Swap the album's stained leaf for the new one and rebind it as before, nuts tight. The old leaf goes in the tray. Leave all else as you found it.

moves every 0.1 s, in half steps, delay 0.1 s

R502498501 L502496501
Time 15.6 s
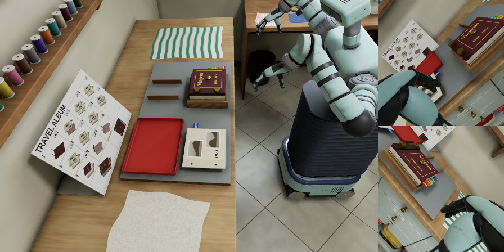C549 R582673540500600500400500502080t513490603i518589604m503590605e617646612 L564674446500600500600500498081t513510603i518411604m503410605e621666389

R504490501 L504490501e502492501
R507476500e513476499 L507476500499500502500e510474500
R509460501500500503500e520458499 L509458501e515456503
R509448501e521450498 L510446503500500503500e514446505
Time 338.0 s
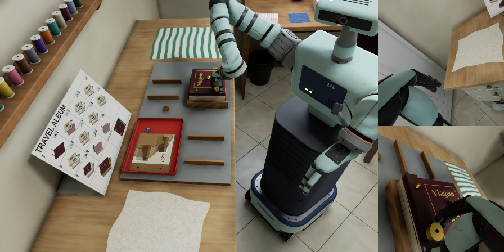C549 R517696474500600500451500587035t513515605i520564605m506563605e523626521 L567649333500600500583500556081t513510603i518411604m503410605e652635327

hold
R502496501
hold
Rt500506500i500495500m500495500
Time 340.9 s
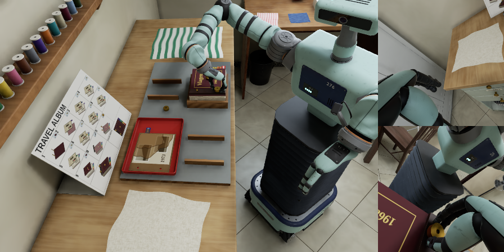C549 R516697474500600501590501457018t512524604i520554605m506555605e530640543 L567649333500600500583500556081t513510603i518411604m503410605e652635327

R502498501499606502500
R503498502499606502500e572500551
R502498501499606502500
R502498501499606502500
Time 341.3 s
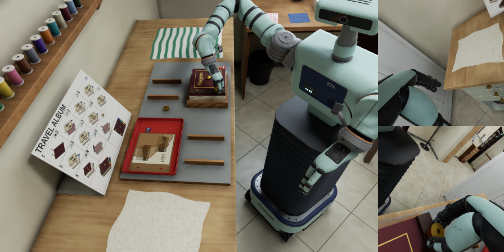C549 R517697474500600501530501405018t512524604i520555605m506556605e546640555 L567649333500600500583500556081t513510603i518411604m503410605e652635327

R503498500499582502500
R503496500496538502500
hold
hold
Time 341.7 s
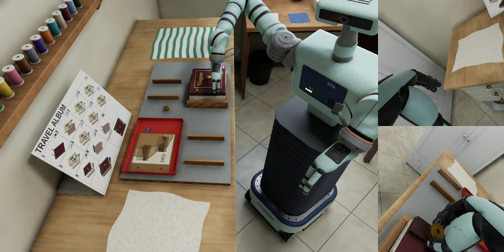C549 R517697474500600500472500404018t512524604i520555605m506556605e555638560 L567649333500600500583500556081t513510603i518411604m503410605e652635327

hold
R503498500502498501500t502512497i499494499m499494498
Rt499500500i500500501m500499500
R502498501500494500500t500499500i500501500m500501500
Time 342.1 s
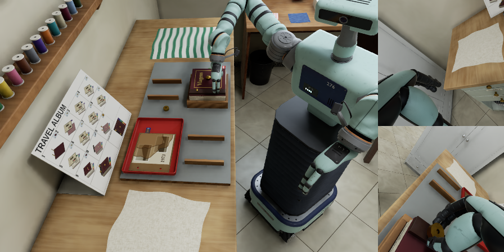C549 R517697474500600500473500404018t512524604i520555605m506556605e555638560 L567649333500600500583500556081t513510603i518411604m503410605e652635327

R502498501500490500500t500499500i500502500m500502500
R503498500500480500500t500499499i500502499m500502499
R502498501500464500500t500498500i500503500m500503500
R500498503500434500500t500493500i500506500m500506500
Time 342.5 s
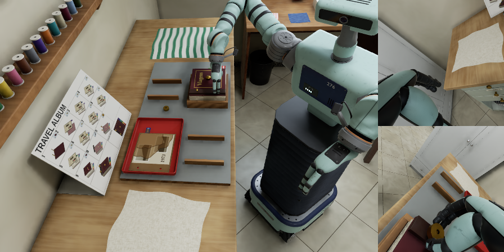C549 R517697474500600500482500402023t512521605i520557605m506558605e554639560 L567649333500600500583500556081t513510603i518411604m503410605e652635327

R502498501500406500500t500493500
R503498500500394500500t500496500
R503496500500392500500
R503496500503392500500
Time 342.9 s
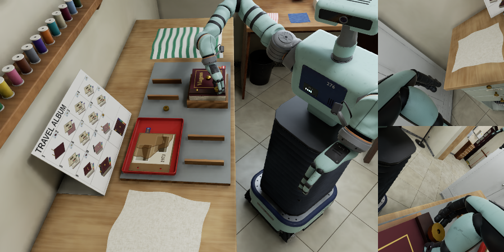C549 R517697474500600500544500410035t512515604i520563605m506563605e543639554 L567649333500600500583500556081t513510603i518411604m503410605e652635327

R503498500503392500500e426500431
R502498501502392501500
R502496501502392501500
R503498500503392500500
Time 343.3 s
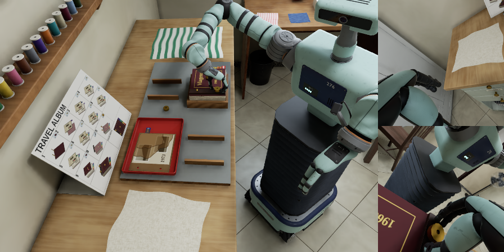C549 R516697474500600499598500483035t512515604i520563605m506564605e526640537 L567649333500600500583500556081t513510603i518411604m503410605e652635327

R503496500502392501500e463486432
R503496500502392501500
R503496500503392502500
R502498501502392504500
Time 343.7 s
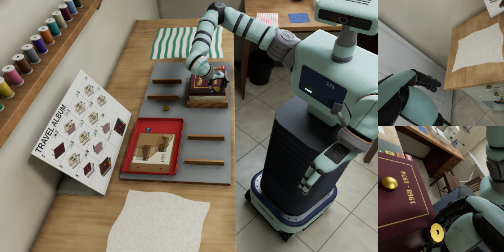C549 R517697474501600499579500561035t512515604i520563605m506564605e519636524 L567649333500600500583500556081t513510603i518411604m503410605e652635327

R502498501500392503500
R503496502502392501500
R503496502502392501500e512462484
R502496501500394503500
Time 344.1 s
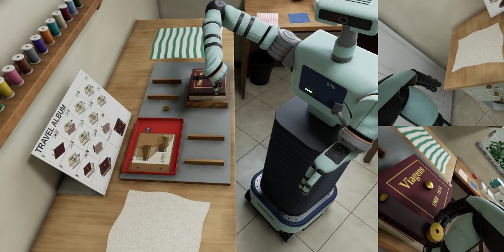C549 R517697474500600500519500598035t512515604i520563605m506564605e520631519 L567649333500600500583500556081t513510603i518411604m503410605e652635327

R502496501500402500500
R502496501500440500500
R502498501500480500500
hold
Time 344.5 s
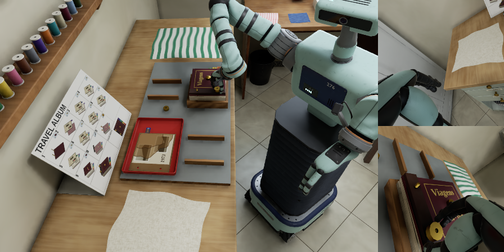C549 R517696474500600500452500588035t512515604i520563605m506564605e523626521 L567649333500600500583500556081t513510603i518411604m503410605e652635327

hold
hold
hold
Rt500506500i500495500m499495500
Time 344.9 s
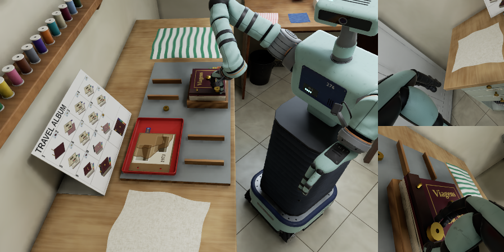C549 R517697474500600500452500588035t512515604i520563605m506564605e523626521 L567649333500600500583500556081t513510603i518411604m503410605e652635327

hold
Rt500506500i500495500
Rt500505500i500495500m500496500
Rt500504500i500495500m500496500
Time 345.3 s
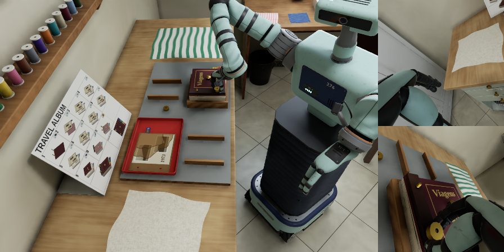C549 R517696474500600500452500588025t512520604i520558605m505559605e523626521 L567649333500600500583500556081t513510603i518411604m503410605e652635327

Rt500504500i500500499m500496500
Rt500501500i500498500m501500500
Rt501509498i499494499m500497499
Rt502516495i499490498m500493497
Rt502517494i498490497m499492497
R502498501499512502500t502517494i498489497m500492497
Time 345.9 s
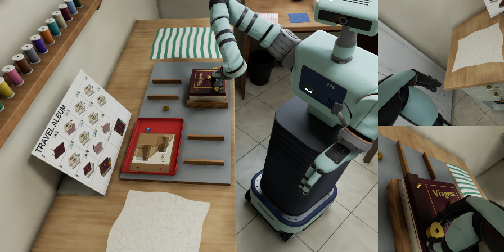C549 R517696474500600500452500588019t513524604i521556606m505556605e523626521 L567649333500600500583500556081t513510603i518411604m503410605e652635327

R500496503499534502500
R502496504500562500500
R502498501500588500500
R502498501500602500500t503520494i498489497m499492497
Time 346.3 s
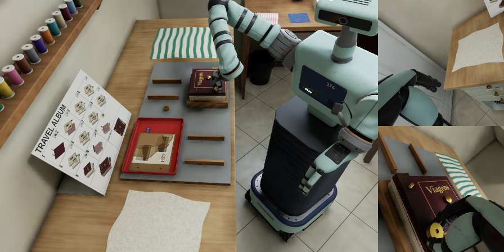C549 R517697474500600500486500599019t512524604i520555606m506555605e521628518 L567649333500600500583500556081t513510603i518411604m503410605e652635327

R503498502500604500500t503522492i498488496m499491496
R502498504499604502500t503524491i498487496m499490496
R502498504499606502500
R503498502497606500500t504524491
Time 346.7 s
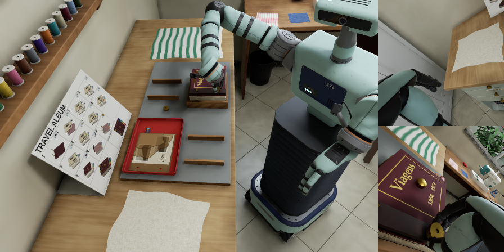C549 R517697474499600500554500584018t512524604i520555605m504554604e519634521 L567649333500600500583500556081t513510603i518411604m503410605e652635327

R503498502497606500500e515522548
R503498502498606499500
R503498502498606499500
R503498502499606502500
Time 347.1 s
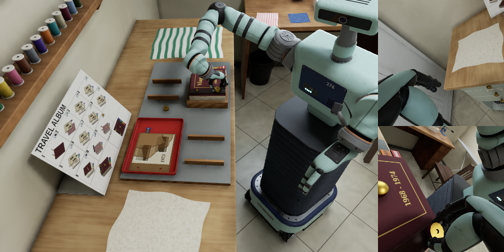C549 R517697474500600500600500507017t511524604i521555605m504554604e525640535 L567649333500600500583500556081t513510603i518411604m503410605e652635327

R505498503499606502500
R505498503497606500500
R503498502497606500500
R504498501499608502500
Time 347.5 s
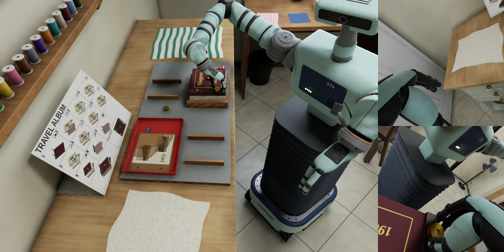C549 R517697474500600501573501432017t511524604i521554605m504554604e538640550 L567649333500600500583500556081t513510603i518411604m503410605e652635327

R504498501499606502500e572498551
R504498501498606503500
R503498500498606503500
R503496500496580502500t507524491i497487496m501491497
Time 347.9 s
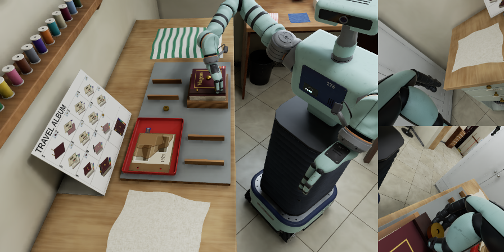C549 R517697474500600501509501400017t510524604i521555605m504554604e550639558 L567649333500600500583500556081t513510603i518411604m503410605e652635327

R503496500496538502500
hold
Rt506521493i497488496m500492497
Rt505518494i498489496m500493497
